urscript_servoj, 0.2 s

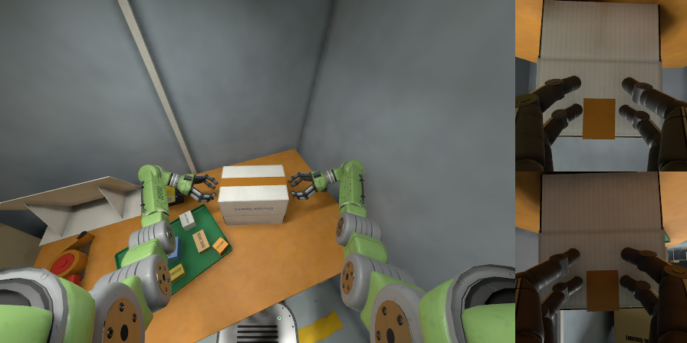R joints 21 33 18 38 113 -139 -140, 588 -169 158, -3 88 -47, -100 -3 0, 44, tips 19 -30 146, 18 30 147, -18 30 147, -18 -31 147. L joints 25 32 11 49 118 -145 -132, 577 205 159, 3 -88 -47, 100 3 0, 45, tips 18 30 146, 18 -30 146, -18 -30 146, -18 30 147. Torso joints 740. Base. Head 0 48. Camera 114 0 805, 67 0 -74, 0 -100 0
servoj([0.3614, 0.5691, 0.3086, 0.6546, 1.9728, -2.4299, -2.4354]) # right
rq_move(165) # right
set_thumb([0.019, -0.030, 0.146]) # right
set_index([0.018, 0.030, 0.147]) # right
set_middle([-0.018, 0.030, 0.147]) # right
set_ring([-0.018, -0.031, 0.147]) # right
servoj([0.4394, 0.5614, 0.1900, 0.8523, 2.0550, -2.5228, -2.3122]) # left
rq_move(165) # left
set_thumb([0.018, 0.030, 0.146]) # left
set_index([0.018, -0.030, 0.146]) # left
set_middle([-0.018, -0.030, 0.146]) # left
set_ring([-0.018, 0.030, 0.147]) # left
set_torso([0.740])
set_base([0.000, 0.000, 0.0000])
set_head([-0.0022, 0.8370])

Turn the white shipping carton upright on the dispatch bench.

servoj([0.3339, 0.5094, 0.3462, 0.7050, 1.9728, -2.4115, -2.4087]) # right
rq_move(164) # right
set_thumb([0.019, -0.031, 0.146]) # right
set_index([0.018, 0.031, 0.147]) # right
set_middle([-0.018, 0.031, 0.147]) # right
servoj([0.4139, 0.5193, 0.2074, 0.8968, 2.0448, -2.4964, -2.3013]) # left
set_thumb([0.018, 0.030, 0.147]) # left
set_middle([-0.018, -0.031, 0.146]) # left
set_ring([-0.018, 0.030, 0.146]) # left
set_base([0.000, 0.000, -0.0006])
